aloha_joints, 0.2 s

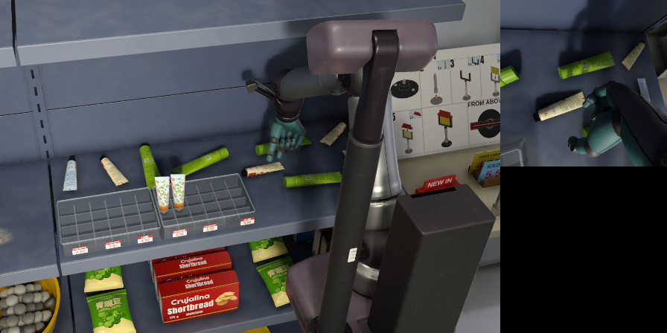R joints -13 23 -6 102 -8 47 58, 511 74 918, -26 33 -91, 66 -62 -42, 38, tips 15 11 124, 15 83 125, 6 43 74, -10 40 66, -22 39 59. Torso joints 610. Base. Camera -769 577 1967, 74 -25 -62, -29 -96 4
[-0.231, 0.393, -0.097, 1.772, -0.135, 0.812, 1.019, 0.39, 0.015, 0.011, 0.124, 0.015, 0.083, 0.125, 0.006, 0.043, 0.074, -0.010, 0.040, 0.066, -0.022, 0.039, 0.059, 0.610, 0.000, 0.000, 0.000]

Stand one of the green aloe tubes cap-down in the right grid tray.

[-0.346, 0.499, -0.233, 1.651, -0.211, 1.088, 1.413, 0.39, 0.015, 0.011, 0.124, 0.015, 0.083, 0.126, 0.006, 0.044, 0.073, -0.010, 0.040, 0.066, -0.021, 0.039, 0.059, 0.610, 0.000, 0.000, 0.000]
